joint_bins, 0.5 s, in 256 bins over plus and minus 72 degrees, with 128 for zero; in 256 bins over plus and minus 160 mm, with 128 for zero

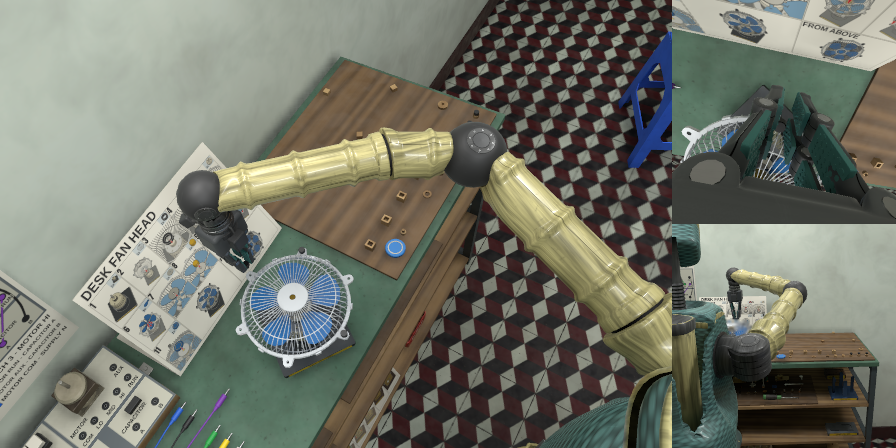R joints 104 11 87 70 -77 -95 49, 849 103 191, -1 -1 -100, 16 -99 1, 12. Torso joints 559. Base. Camera 246 274 1201, 43 -30 -85, -71 -70 -11

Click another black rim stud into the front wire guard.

127 127 128 127 128 129 128 0 128 128 128 128
